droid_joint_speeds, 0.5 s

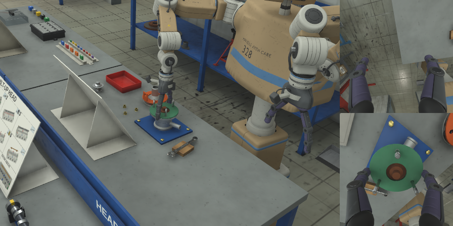R joints 99 24 -118 103 -64 2 -51, 373 -211 95, 0 0 -100, -78 -62 0, 118, tips 0 -68 147, 0 67 148. L joints -24 146 24 90 -76 50 -149, 372 428 382, 0 0 -100, 0 -100 0, 126, tips 0 75 146, 0 -74 147. Torso joints 604. Base. Camera 1099 991 961, -45 -72 -53, -87 50 6

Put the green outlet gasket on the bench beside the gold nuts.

[0.24, 0.07, 0.12, 0.13, -0.17, 0.20, 0.06, 0.19, 0.000, 0.003, -0.003, 0.000, 0.000, 0.000, 0.00, 0.00, 0.00, 0.00, 0.00, 0.00, 0.00, 0.00, 0.000, 0.000, 0.000, 0.000, 0.000, 0.000, 0.000, 0.000, 0.000, 0.000]
